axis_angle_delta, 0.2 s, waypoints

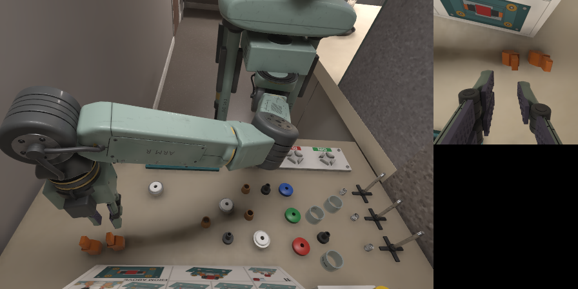R 665 -413 138, -2 1 -100, 20 -98 -1, 26. Base. Camera 862 -238 571, -68 8 -73, 2 100 9

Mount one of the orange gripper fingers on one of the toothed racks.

position: 1.2 -0.9 -3.2; rotation: -0.17 -0.78 0.61 1.3; gripper: 2.3
